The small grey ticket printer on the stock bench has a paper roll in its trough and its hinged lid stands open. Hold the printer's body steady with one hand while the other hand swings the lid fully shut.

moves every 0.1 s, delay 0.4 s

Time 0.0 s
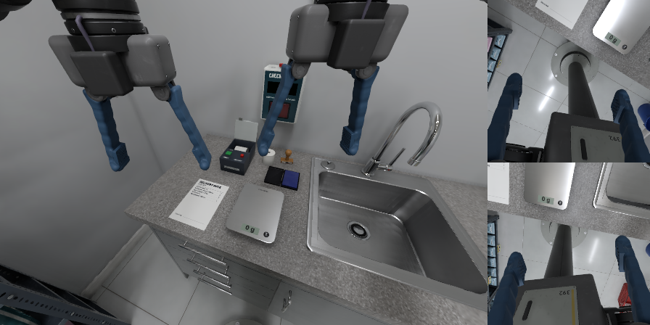C539 R523540308500600500600500501124e601505300 L465545306500600500600500501124e387511301

hold
R501503505501503501500 L501502503501501500500
R502507512504508503500 L502505509503502499500
R503513524506514505500 L503510518506504498500
R505519535508518507500 L505516528508505497500
R506523543509520509500 L506520535509505497500
R507526547509521510500 L507523540509505497500
R507526549509521510500 L508524541510506497500
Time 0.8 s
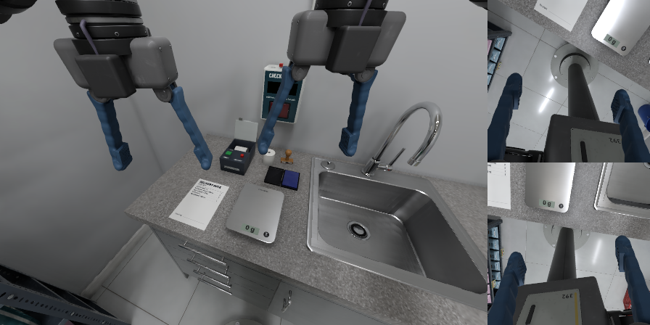C539 R524542312497600503600503494124e603508300 L466547308501600503600499499124e387512302

R506526549508521511500 L508524541510506498500
R506526549508521511500 L508524542510506498500
R506526549508521512500e516538505 L508524542510505498500
R506526549507520513500 L508525542510505498500
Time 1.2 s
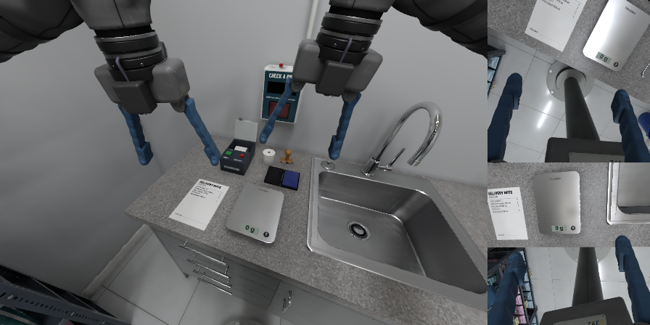C539 R526550327489598515594515471124e609518302 L468554321505599513600496493124e386517304

R505526548507520514500 L507525541511506498500
R506526549506520514500 L508525541511506498500
R505526549506520515500 L508525541511506498500
R504526549506519515500 L508525541510505498500
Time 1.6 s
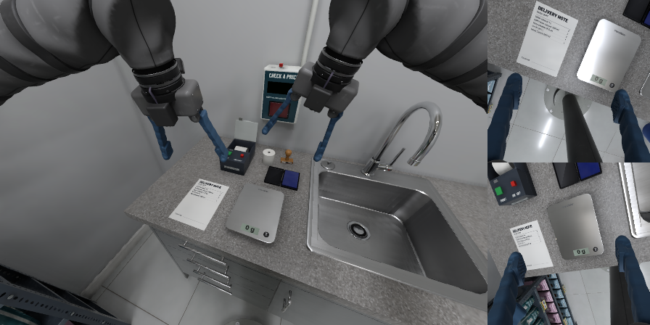C539 R528559344481594527582530451124e614530304 L470562335508597523599495486124e386522307

R504526549506519516500 L508526541510505498500e500525509
R503526548505518517500 L507526540510505498500
R503526549504518518460 L508526540510505499500
R502526549504518518460 L508526539509504499500
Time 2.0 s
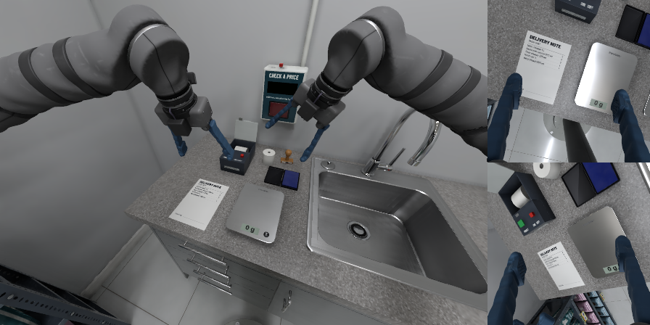C539 R530568360473588538562546436124e618542304 L473571349512593533597495478124e386529310

R502526549504517518460 L508527539509504499500
R500526549504517519500 L508528538508503499500
R499526549503516519460e492544501 L508529538508503499500
R497526549503516520477 L509530537507503499500
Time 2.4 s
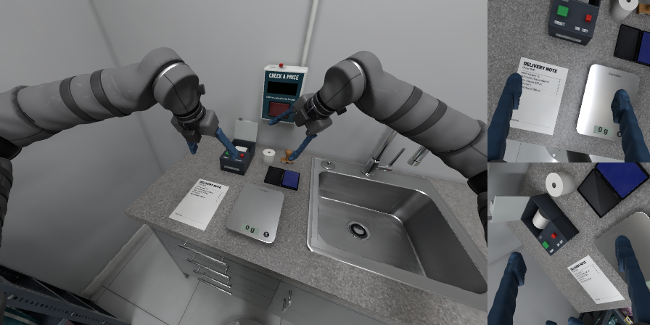C539 R531576377465580548537559428124e619555304 L476580362515589542596496472124e387537313

R495526549502515520500 L508530536506503500500
R493525547502514521500 L508529532505502500500
R491524546502514522500 L508527528504502500500
R489521539502513521500 L506523522504501499500
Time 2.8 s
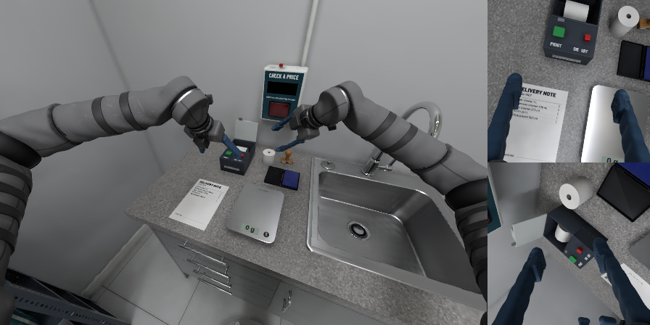C539 R531585393459570558509566426062e617569305 L479589375518585549595498469124e389544316

R488515530501511519500 L504517515
R491509519501508514500 L503511508
hold
hold
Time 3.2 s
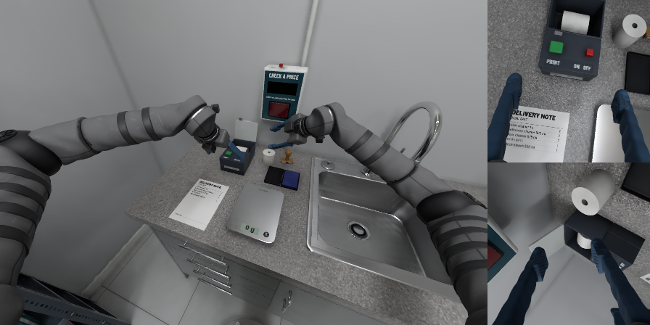C539 R528593409453559566480566427062e611582306 L481599385519583553594500466124e392550318

hold
hold
hold
R499500501500501501500 L500501501
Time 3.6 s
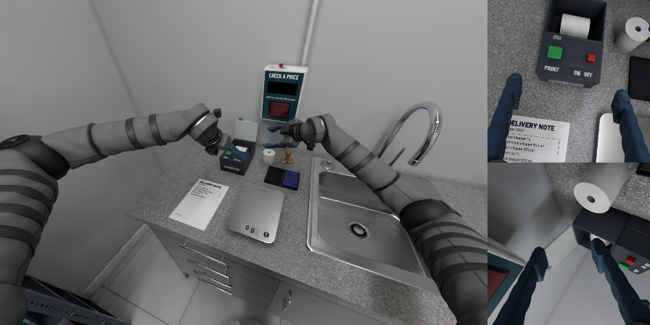C539 R526596413451553569468563429062e607588306 L482601387520582554594500466124e393552319

R498501503500503506500 L501507505
R496502507500505511500 L503515510
R492504513500507515500 L505522514e509516505
R488506519500508517500 L506524516
R486506523500508519500 L506523515e510511505
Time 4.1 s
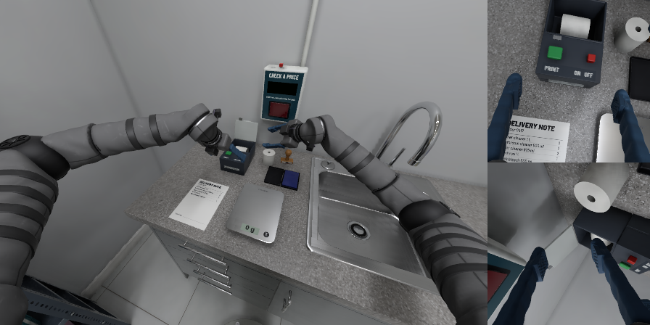C539 R526596414451552570465562430062e607589306 L482602388520582554594500466124e393552319

R485506524500507519500 L505521514e509503505
R484505524500507519500 L504518512e508501504
R483504524500506519500 L504514510501501500500
R483503525500506519500 L503511508
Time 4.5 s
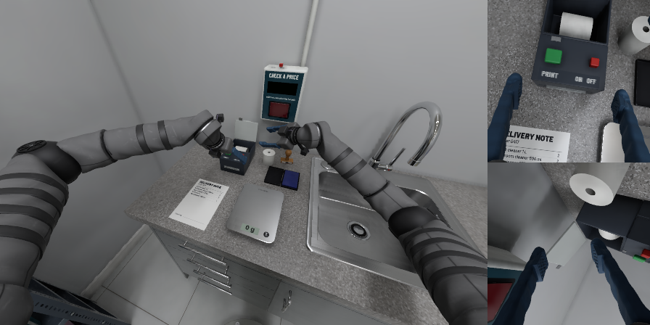C539 R522598420448541575447552434062e601596306 L484610393520582554594500466124e396557321

R483503524499506519500 L502509506
R482502523499505518500 L501507504500500500500
R483502522499504515500 L501505503500500500460
R486501518500503510500 L501502501500500500460
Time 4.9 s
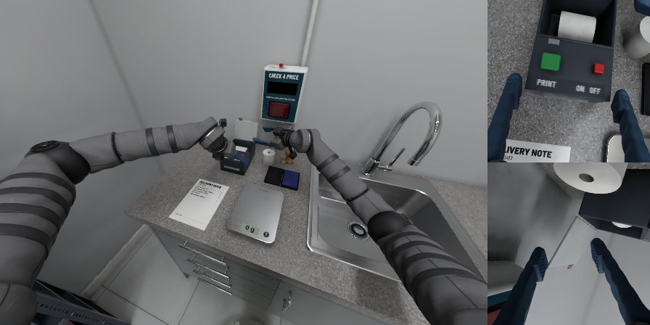C539 R517599428445531578434540437062e591603307 L485615396520582554594500465124e399558322

R489501513 L501501500500500500460
R494500507 L500500500
L500500500500500500490
L500500500500500500490
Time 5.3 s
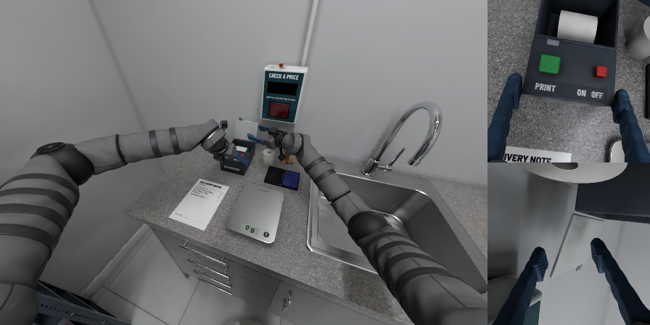C539 R511599435444522580425526440062e581606309 L486617398520582554594500465124e400559322

L500500500500500500490
hold
hold
hold
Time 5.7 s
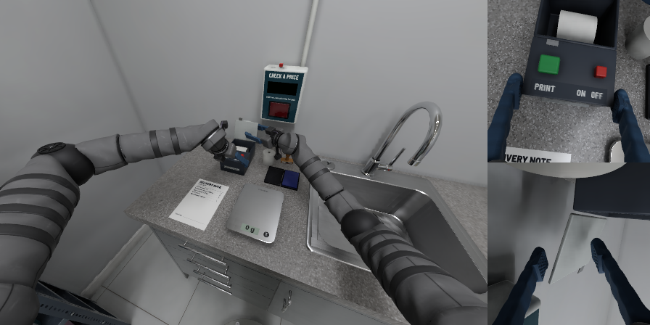C539 R509599437444521580424526440062e579606310 L486617398520582554594500465122e400559322

hold
R497501497500499497500
R495501494501497494492
R497499491502495489500
R500498489502494485482
R502497486503492481500
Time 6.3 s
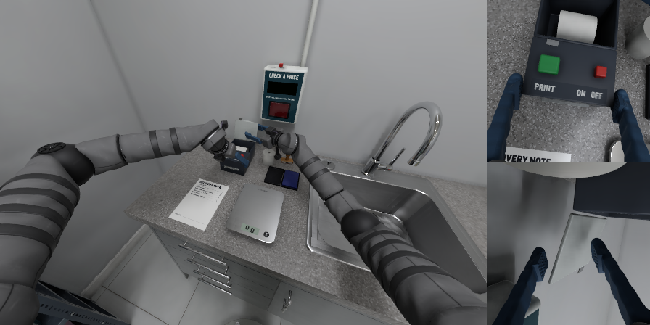C539 R509599437444521580424526441062e579606310 L486617398520582554594500465122e400559322

R502498484503491479472
R501500482503489479500
R501501482503489479489
R500503481504488479500
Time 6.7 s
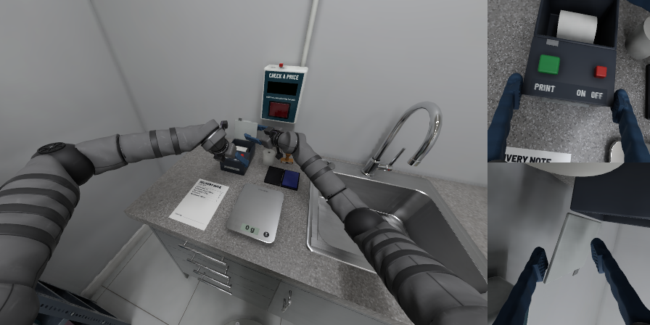C539 R509599434443527578431537437055e583602311 L486617398520582554594500465122e400559322

R499505482504488479495
R498507483503487480500
R497508484503487481500
R497511485503486481500
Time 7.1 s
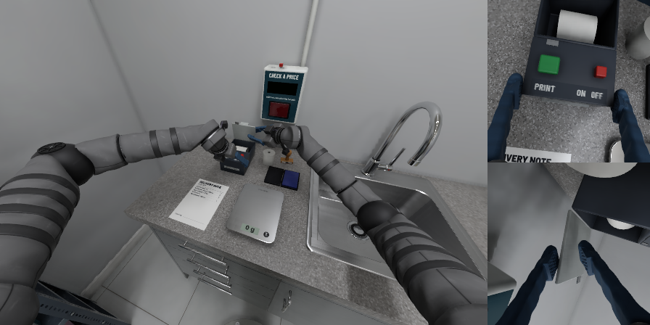C539 R509599428442538573450554432023e590595312 L486617398520582554594500466122e400559322

R496512485504486481500
R497513486504486481500
R499513487503486482500e502487504
R503513488503485482500
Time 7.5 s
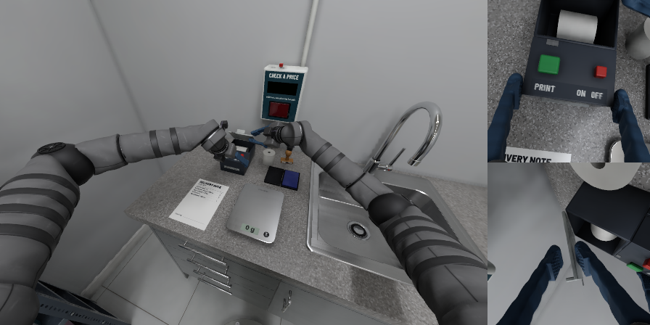C539 R508601422442548566474566430018e594589314 L486617398520582554594500466122e400559322

R505514488503485483507
R506515489504484483500
R503517490503484483500
R500516493503485484500
